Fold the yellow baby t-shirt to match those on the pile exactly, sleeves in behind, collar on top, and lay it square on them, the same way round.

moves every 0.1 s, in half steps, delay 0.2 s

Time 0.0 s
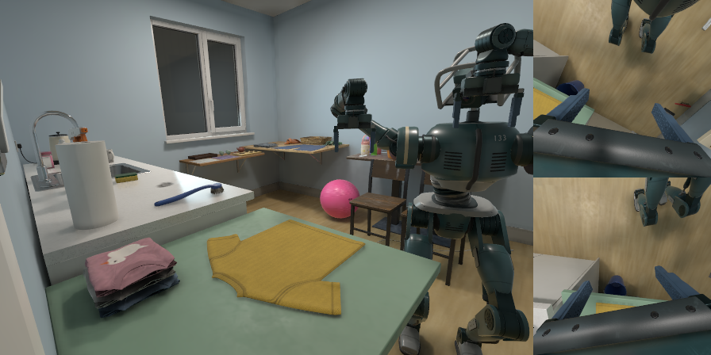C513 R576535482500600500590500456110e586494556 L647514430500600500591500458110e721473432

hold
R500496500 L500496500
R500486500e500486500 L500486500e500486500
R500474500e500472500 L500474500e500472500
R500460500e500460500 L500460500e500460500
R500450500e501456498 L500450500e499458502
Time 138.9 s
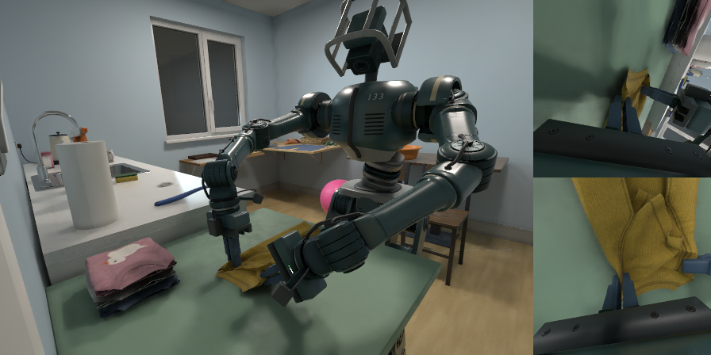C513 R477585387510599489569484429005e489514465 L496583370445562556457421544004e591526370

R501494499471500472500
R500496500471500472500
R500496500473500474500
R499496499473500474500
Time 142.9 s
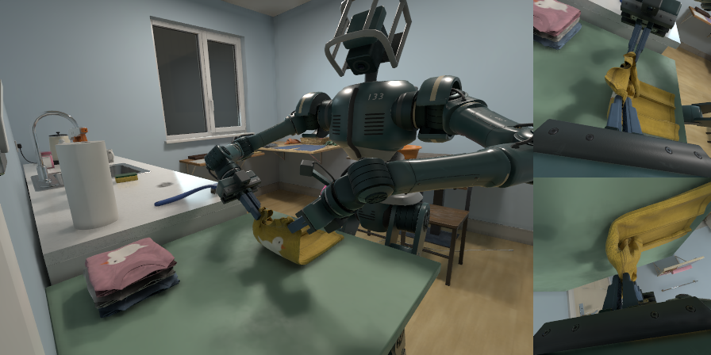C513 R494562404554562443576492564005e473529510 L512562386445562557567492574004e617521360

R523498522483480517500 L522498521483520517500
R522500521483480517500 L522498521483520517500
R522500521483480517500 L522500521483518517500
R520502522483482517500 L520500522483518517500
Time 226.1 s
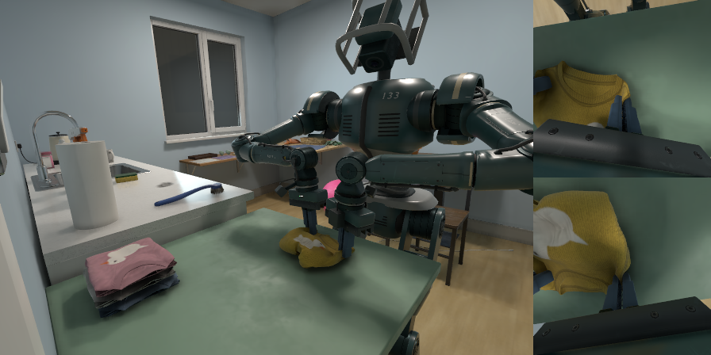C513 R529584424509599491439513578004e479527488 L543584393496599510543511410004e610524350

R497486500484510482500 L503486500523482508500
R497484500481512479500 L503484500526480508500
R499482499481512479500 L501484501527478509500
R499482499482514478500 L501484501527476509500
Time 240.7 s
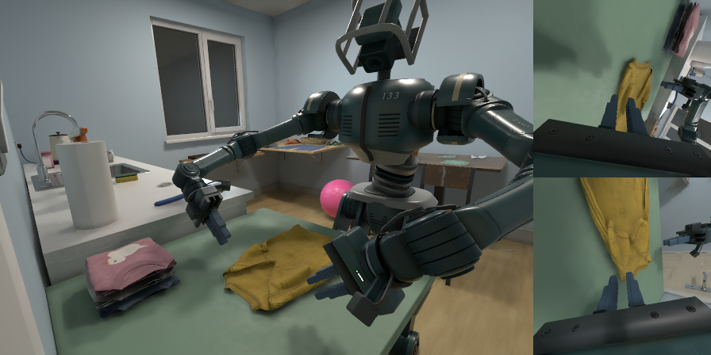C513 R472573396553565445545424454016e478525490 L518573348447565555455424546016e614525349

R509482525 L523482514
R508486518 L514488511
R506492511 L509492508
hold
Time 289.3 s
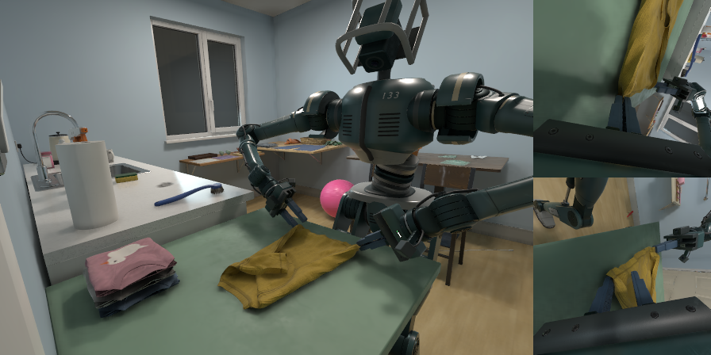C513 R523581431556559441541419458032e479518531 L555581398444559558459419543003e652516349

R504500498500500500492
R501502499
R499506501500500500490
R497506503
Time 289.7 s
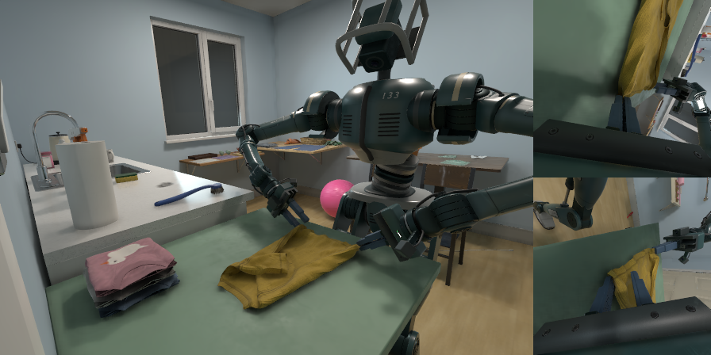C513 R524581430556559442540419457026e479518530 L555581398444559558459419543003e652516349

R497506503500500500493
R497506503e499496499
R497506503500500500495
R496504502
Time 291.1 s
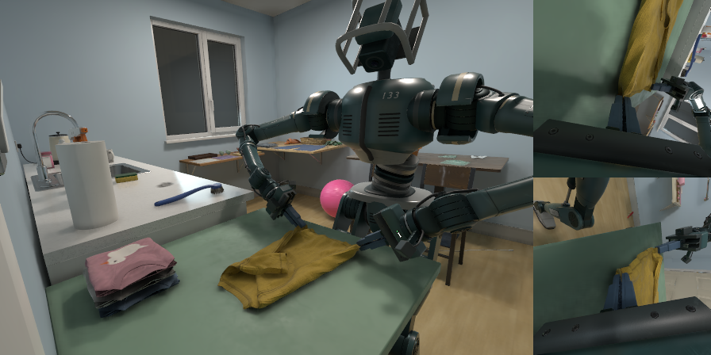C513 R523583431557559442540419458002e479518530 L555581398444559558459419543003e652516349

R493490504 L501494496
R492490506 L501494496
R492490506 L503494494
R490492504499500501500 L504494496
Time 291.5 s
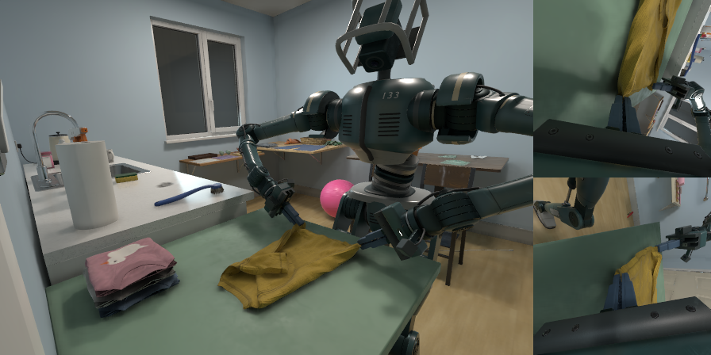C513 R522581432556559442540419458002e479518531 L555580397444559558459419543003e652516349

R490494504 L504496496
R489494506 L503496494501500499500
R490496507 L503498494
R489498506 L503500494
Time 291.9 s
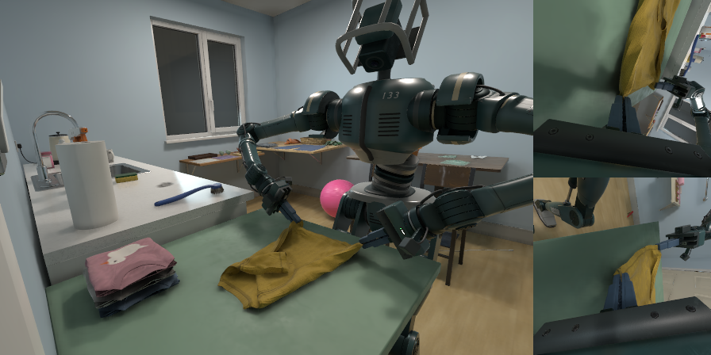C513 R520579433556559442541419458002e480517533 L556579396444559558459419542003e654515349

R489498506 L506500494
R487498507 L506500494
R489500506 L504500496
R490500504 L504502496
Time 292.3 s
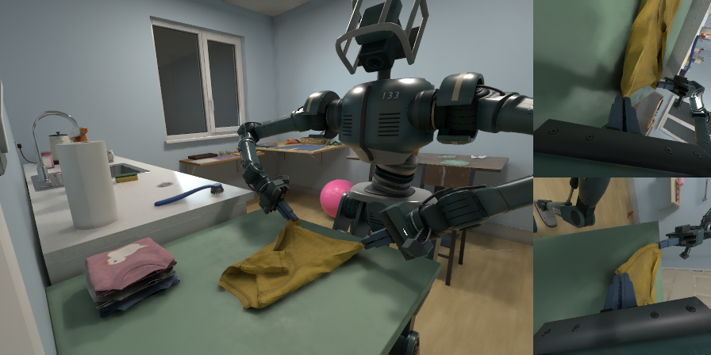C513 R517579434556559442541419458002e480516535 L556579395444559558459419542003e654515350

R493498504
R494498503 L503500497
hold
hold
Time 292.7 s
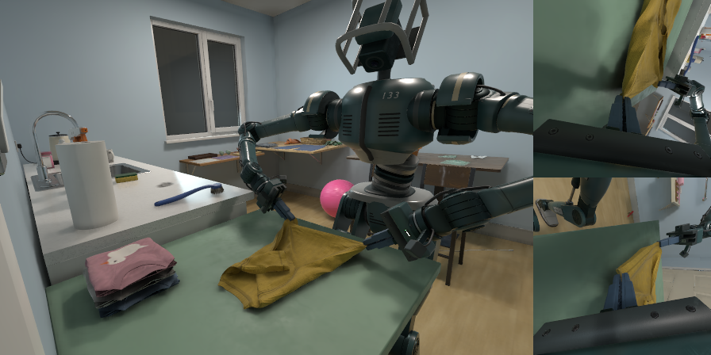C513 R515579435556559442541419458002e481516536 L557579394444559558459419542003e655515350

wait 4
L499498501499500499500
R501502501 L499498504494500494500
L499496504491500492500
L497494503490500490500
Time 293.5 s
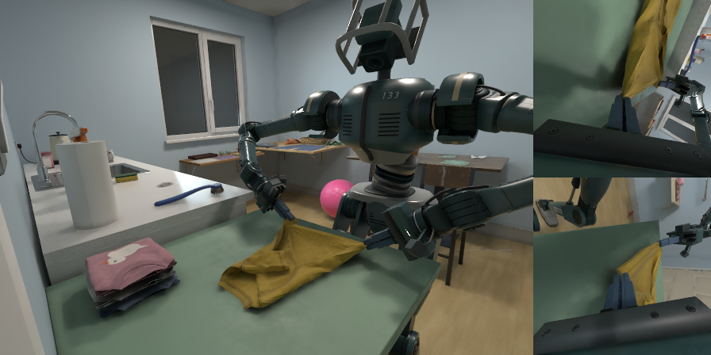C513 R515579435556559442541419458002e481516536 L557579394444560558458420543003e655515350

L497494506487500488500
R499502501 L497492509483500483500
L496492510481500482500
R500504503 L495492511478500479500
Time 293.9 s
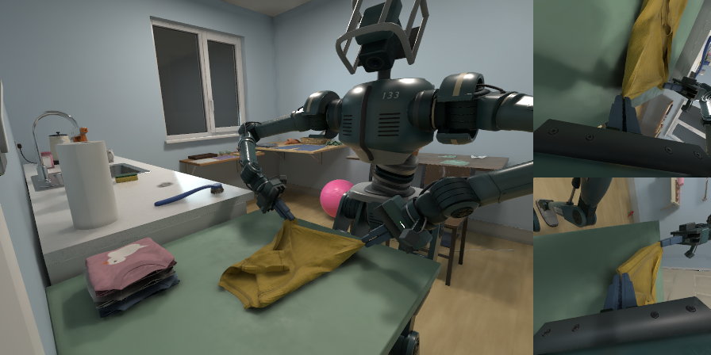C513 R515579435556559442541419458002e481516536 L557578395449568552452427549003e652512349

L495492511478500479500
R501502501 L495494511477500478500e440476487
R501502501 L495496511477498478500e436474489
R501502501 L495496514477500478500e432474490
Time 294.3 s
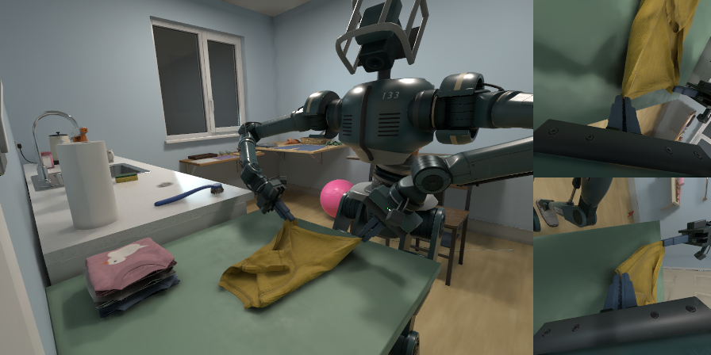C513 R515579436556559442541419458002e481516536 L556576397460582541443443559003e644507346

R501504501 L493494513478500479500
L493494513478498479500
R501502501 L493494516477498478500
R501502501501500501500 L493496516477500478500
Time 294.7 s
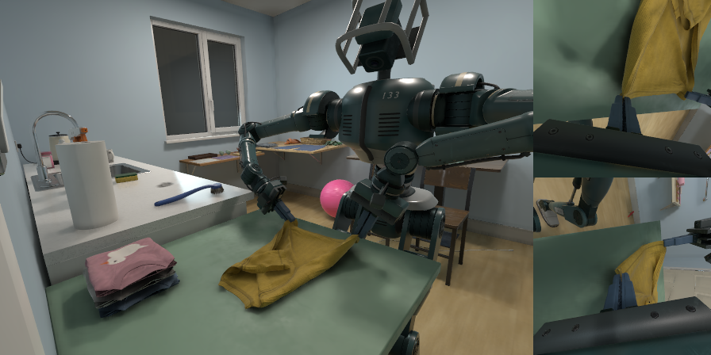C513 R516580436556559442541419458002e481516536 L554575400474593527436463567003e630502344

L493496516480500478500
R500502500 L493498516480500478500
R501502501 L493500516478500479500
R501504501 L493502516477500478500e414478532
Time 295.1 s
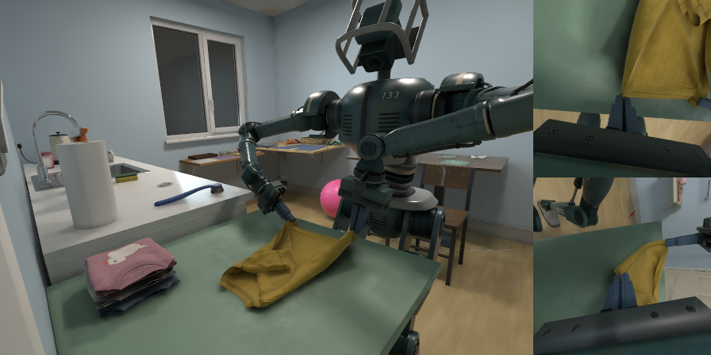C513 R516580436556559442541420457002e481516536 L553574403489599511431484571003e613498346

L493502516477500478500e417480537
R501502501e499498499 L492504514478500476500e420488540
L492506514480500478500e426494543
R500502500 L492508514478500479500
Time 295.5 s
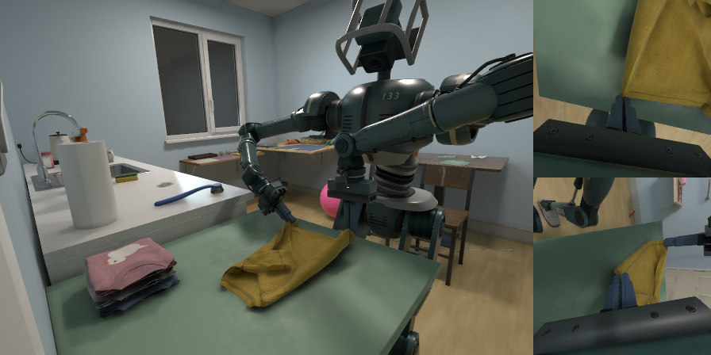C513 R516581436556559442541420457002e481516536 L551574407504600495430507572003e595494353

R501506501 L493510516478500479500
R501504501 L493510513478500479500
R503502500 L493510513478500479500
R503502500 L492512512478500479500
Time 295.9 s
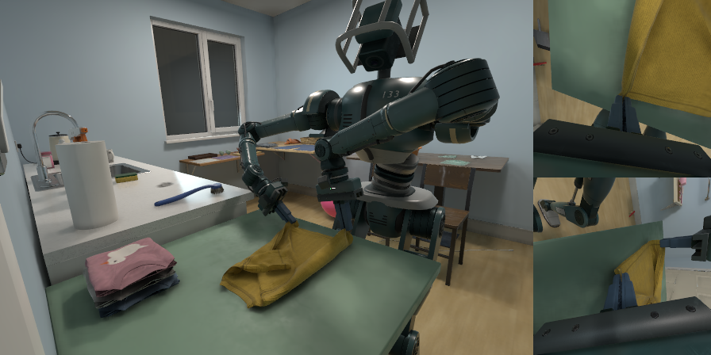C513 R516582437556559442541420457002e481516536 L550576409520596480433528569003e580493362

L492516512480500481500
R501502501 L493516510483500483500
L495516509486500486500
L497514506488500489500
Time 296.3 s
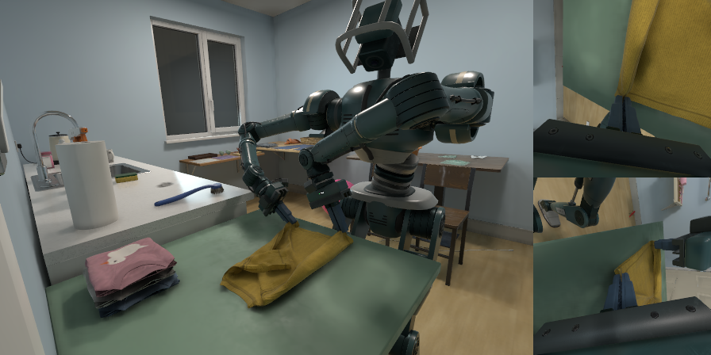C513 R517582437556559442541420457002e481516536 L548579412533588465438548563003e569496374

R500500500 L496512504491500492500
L497508503494500494500
hold
L499502501499500499500
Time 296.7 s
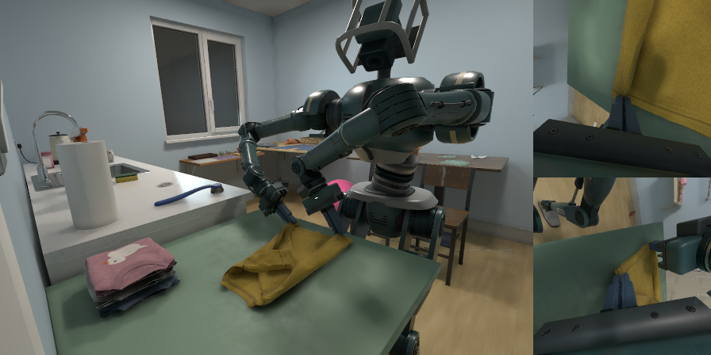C513 R517582437556559442541420457002e481516536 L547581413539582459442557559003e563500381

hold
L500500500
hold
hold
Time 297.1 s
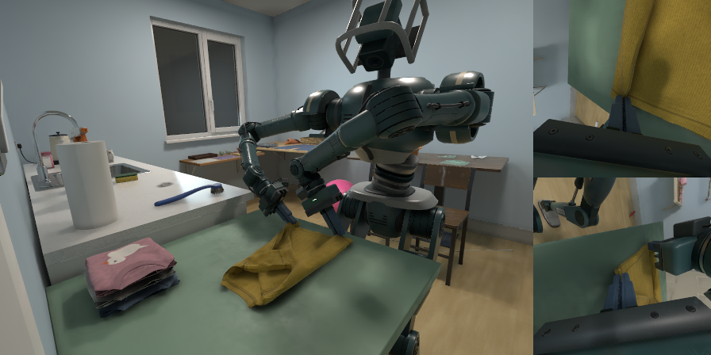C513 R517582437556559442541420457002e481516536 L547582413540581458443558558003e563501382

hold
hold
L500500500500500500512
hold
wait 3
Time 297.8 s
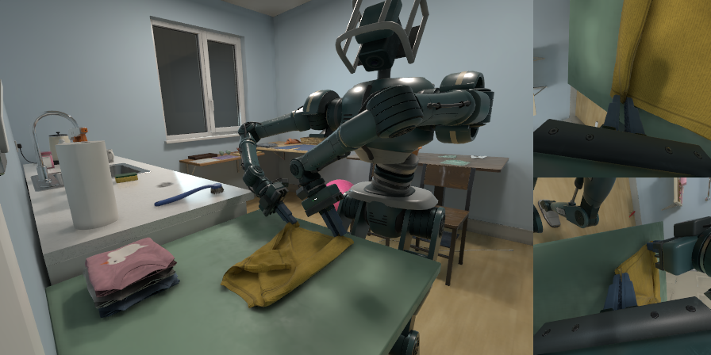C513 R517582437556559442541420457002e481516536 L547582413540581458443558558014e563500382

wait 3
L501500501
L502498504
L502494507
L500490511
L500484514
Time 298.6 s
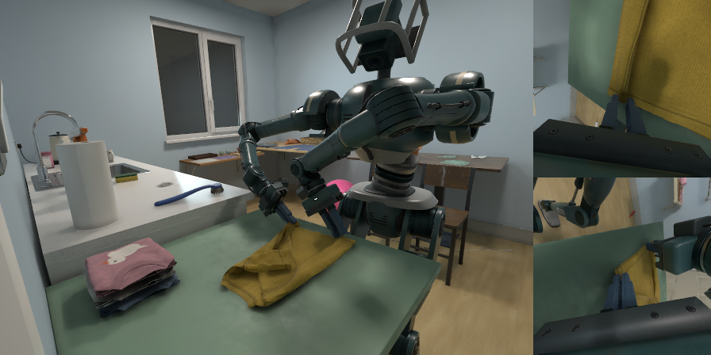C513 R517582437556559442541420457002e481516536 L547582413540581458443558558015e563500382

L500478517
L499472516
L498468514503500500500
L497468506506500506500
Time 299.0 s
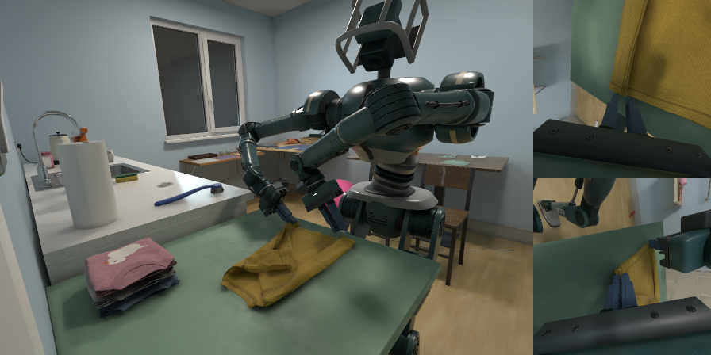C513 R517582437556559442541420457002e481516536 L547578416540581458443558558015e562499383

L500472494510500510500
L504478484512500511500
L505480477514500511500
L505482472513500512500
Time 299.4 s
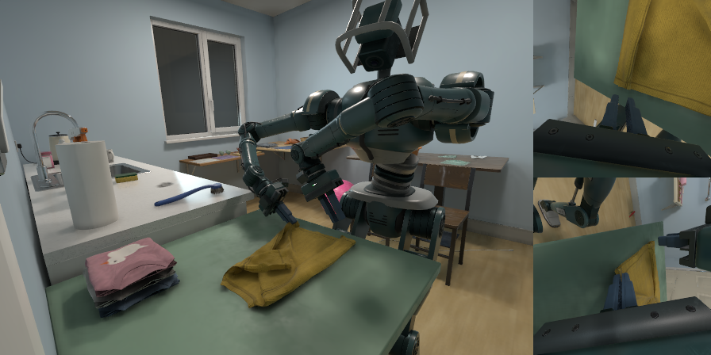C513 R517582437556559442541419458002e481516536 L547572418537584461441554560015e564495381

L505484466513500512500
L505486466513500512500
L505488466513500512500
L503492465512500511500
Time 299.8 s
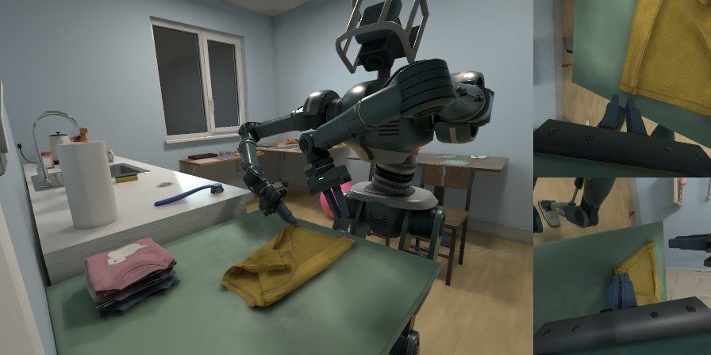C513 R517582437556559442541420458002e481516536 L548568412530591470437542565015e572491371

L503494465512500511500
L501494465512500511500
L501492465512500511500
L499494460512500511500
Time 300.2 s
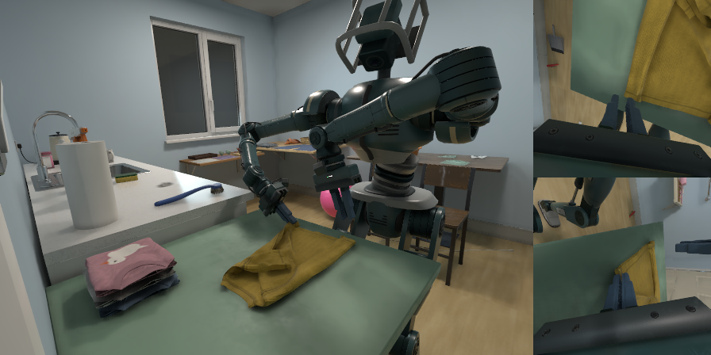C513 R517582437556559442541420457002e481516536 L549566405522595478434531568015e582489361

L499494458512500511500
L499494458512500511500
L497494456512500511500
L497496453512500511520
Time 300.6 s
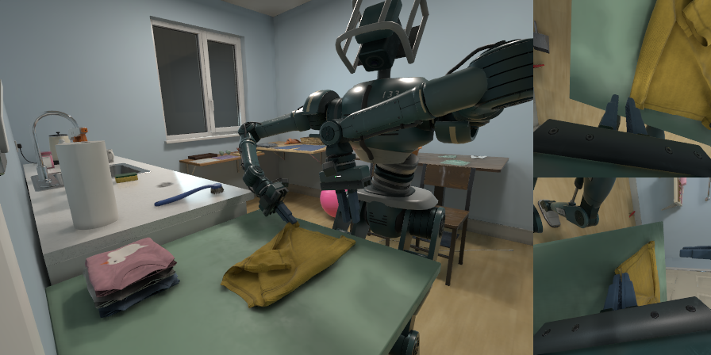C513 R517582437556559442541420457002e481516536 L549565396514598487432519570015e593489354

L497496451512500511500
L496496449513500512500
L496496449513500512500
L494498448512500511500
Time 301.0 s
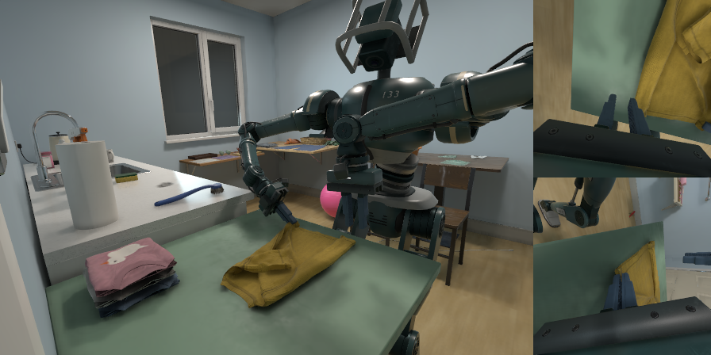C513 R517582437556559442541420457002e481516536 L548564387506600495431507572027e606490349

L494498448509500511500
L493498452509500511500
L495498459509500508500
L496500466507500507500
